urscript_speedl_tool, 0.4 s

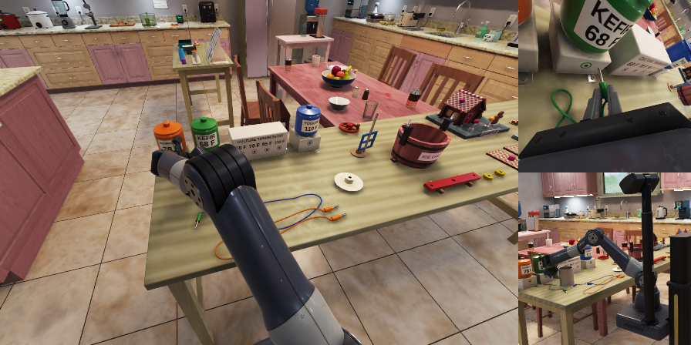R -176 511 670, 41 55 73, 65 -73 18, 13. Base. Head -14 40. Camera 588, 0 64 77, 100 0 0

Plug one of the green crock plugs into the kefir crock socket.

speedl(in_tool([0.014, -0.057, 0.039, -0.08, -0.01, -0.06]), a=5)
rq_move(234)
set_base([0.000, 0.000, 0.000])
set_head([0.00, 0.00])
